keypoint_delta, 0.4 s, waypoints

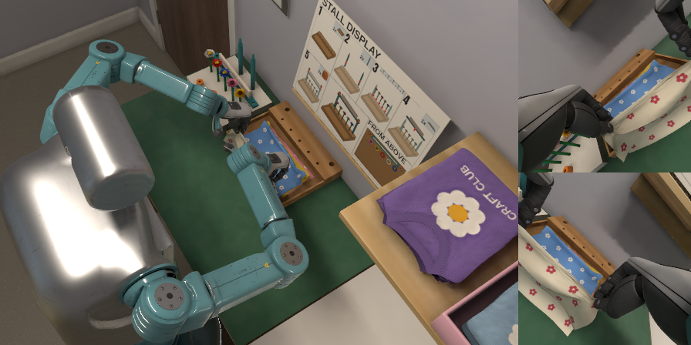R 62 1272 738, 0 100 0, 85 0 53, 0, tips 14 34 123, 21 45 124, 5 44 124. L -38 1273 901, 0 100 0, -85 0 -52, 0, tips 12 -41 125, 22 -49 125, 4 -51 126. Base. Camera 1399, 1 86 51, 100 -2 0

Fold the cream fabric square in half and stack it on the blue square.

R528505517500500500500500500t505533484i497480489m500490494 L527505517501499500501499500t507463480i497523487m501514492 B500500500
